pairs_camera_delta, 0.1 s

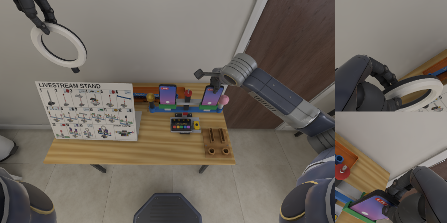R 202 -96 642, 8 54 84, 6 -84 54, 3, tips 15 36 124, 25 54 126, 6 54 125, -10 43 56, -22 42 51. L -363 -258 453, 0 57 82, 1 82 -57, 16, tips 16 -30 125, 24 -61 126, 6 -62 125, -10 -43 56, -22 -42 51. Base. Head 0 55. Camera 804, 0 -57 -82

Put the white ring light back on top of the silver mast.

R: position x=+0 y=+0 z=-1 rotation rx=+0.0 ry=+0.0 rz=-0.1 grip=-3 thumb thumb_x=+4 thumb_y=+27 thumb_z=-14 index index_x=-4 index_y=-16 index_z=-8 middle middle_x=-2 middle_y=-13 middle_z=-7 ring ring_x=+0 ring_y=+0 ring_z=+0 little little_x=+0 little_y=+0 little_z=+0 | L: position x=+17 y=+1 z=+3 grip=-15 thumb thumb_x=+4 thumb_y=-28 thumb_z=-11 index index_x=-3 index_y=+18 index_z=-7 middle middle_x=-1 middle_y=+10 middle_z=-4 ring ring_x=+0 ring_y=+1 ring_z=+0 little little_x=+1 little_y=+0 little_z=+0 | base forward=+0 left=+0 turn_left=+0.0
